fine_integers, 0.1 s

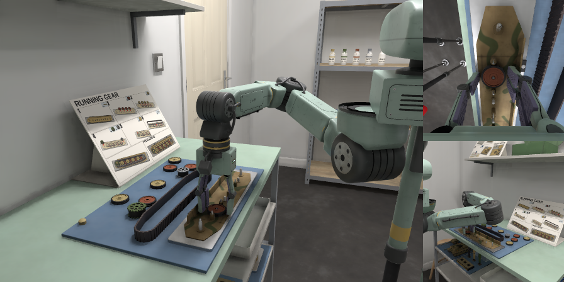R 546 65 41, 0 0 -100, 100 1 0, 56. Base. Camera 302 706 417, 35 -89 -29, -93 -37 -1
54627,6481,4121,22120,22299,21,5550,0,0,0

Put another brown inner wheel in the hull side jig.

54627,6482,4871,22126,22320,11,5553,-8,0,-1
